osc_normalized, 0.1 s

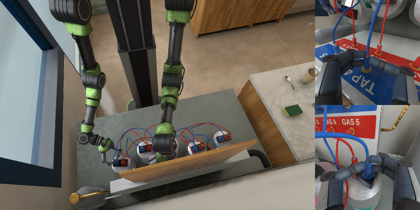R 591 -207 219, 88 44 -17, 46 -88 7, 6, tips 0 -12 126, 12 11 130, -12 13 130. L 650 18 329, 20 -49 -85, -3 87 -50, 7, tips 0 12 127, 12 -11 130, -12 -13 131. Base. Camera 790 38 1250, -46 4 -89, 14 99 -3

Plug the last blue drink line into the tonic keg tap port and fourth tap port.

[0.001, 0.000, -0.010, 0.000, 0.000, 0.000, 1.00, 0.000, 0.000, 0.000, 0.000, 0.000, 0.000, 0.000, 0.000, 0.000, 0.008, 0.002, -0.003, 0.000, 0.000, 0.000, 1.00, 0.000, 0.000, 0.000, 0.000, 0.000, 0.000, 0.000, 0.000, 0.000, 0.000, 0.000, 0.000]
